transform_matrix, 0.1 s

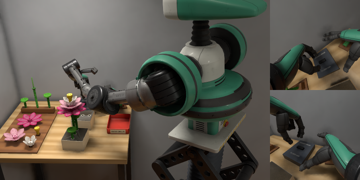R 581 -42 53, 66 25 -71, 59 -76 28, 96, tips 35 -19 120, 25 128 112, 4 147 108, -17 142 101, -37 120 90. L 648 5 98, -1 -1 -100, -53 85 0, 35, tips 15 -21 124, 24 -71 125, 6 -71 125, -10 -40 66, -21 -39 60. Base. Camera -361 885 800, 54 -70 -46, -80 -61 -2
right matrix: 0.465 0.589 0.661 0.581 0.602 -0.758 0.252 -0.042 0.649 0.281 -0.707 0.053; gripper: 0.096; thumb: 0.035 -0.019 0.120; index: 0.025 0.128 0.112; middle: 0.004 0.147 0.108; ring: -0.017 0.142 0.101; little: -0.037 0.120 0.090
left matrix: -0.850 -0.527 -0.007 0.648 -0.527 0.850 -0.006 0.005 0.009 -0.002 -1.000 0.098; gripper: 0.035; thumb: 0.015 -0.021 0.124; index: 0.024 -0.071 0.125; middle: 0.006 -0.071 0.125; ring: -0.010 -0.040 0.066; little: -0.021 -0.039 0.060
base: 0.000 0.000 0.000

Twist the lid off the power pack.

right matrix: 0.465 0.589 0.661 0.581 0.602 -0.758 0.252 -0.043 0.649 0.281 -0.707 0.052; index: 0.026 0.133 0.108; middle: 0.004 0.146 0.109; little: -0.038 0.122 0.087
left matrix: -0.849 -0.529 -0.002 0.649 -0.529 0.849 -0.007 0.005 0.006 -0.005 -1.000 0.096; gripper: 0.032; thumb: 0.015 -0.025 0.123; index: 0.023 -0.068 0.125; middle: 0.006 -0.068 0.124
